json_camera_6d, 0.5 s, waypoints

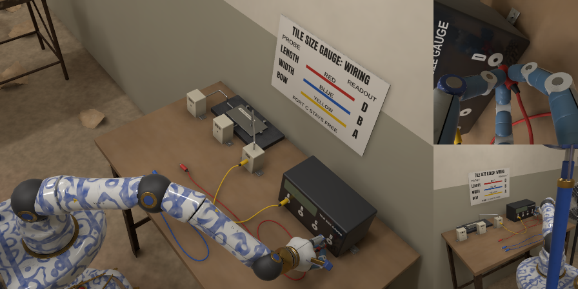R 294 294 1248, 68 0 74, -45 80 41, 7, tips 0 -8 144, 13 4 146, -12 4 146. Base. Camera 1166, 1 -68 -73
{"arm": {"position": [0.294, 0.294, 1.248], "rotation": [0.584, 0.604, -0.542, -0.446, 0.797, 0.407], "gripper": 0.007, "thumb": [0.000, -0.008, 0.144], "index": [0.013, 0.004, 0.146], "middle": [-0.012, 0.004, 0.146]}, "base": [0.000, 0.000, 0.000]}

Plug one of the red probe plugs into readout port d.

{"arm": {"position": [0.303, 0.290, 1.254], "rotation": [0.581, 0.604, -0.546, -0.443, 0.797, 0.410], "gripper": 0.000, "thumb": [0.000, -0.007, 0.144], "index": [0.003, 0.001, 0.142], "middle": [-0.002, 0.002, 0.142]}, "base": [0.000, -0.001, 0.000]}
